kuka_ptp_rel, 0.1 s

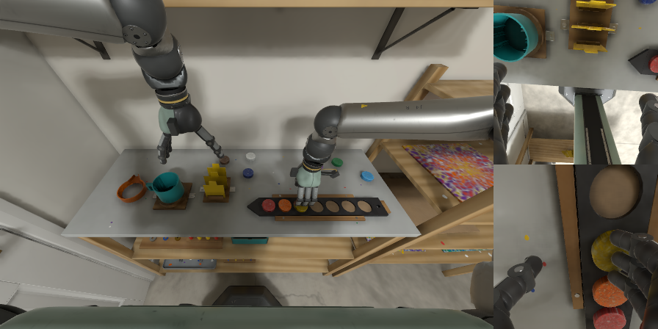R joints 109 40 -117 114 -71 8 -18, 477 -200 39, -1 0 -100, -100 -1 1, 70, tips 0 -44 145, 23 41 146, 0 44 146, -23 41 146. L joints 144 29 -123 114 -69 41 -101, 460 151 256, 0 0 -100, 0 -100 0, 126, tips 0 76 145, 23 -74 147, 0 -74 147, -23 -74 147. Torso joints 702. Base. Camera 132 0 568, 68 0 -74, 0 -100 0

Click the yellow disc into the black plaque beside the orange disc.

R: PTP_REL {A1 0.25, A2 -0.16, A3 -0.48, A4 -0.06, A5 0.39, A6 0.12, A7 0.04}
R: GRIP(67.7)
L: PTP_REL {A1 0.04, A2 -0.08, A3 -0.03, A4 -0.18, A5 -0.06, A6 0.14, A7 -0.14}
SET_torso({t1 -1.0})
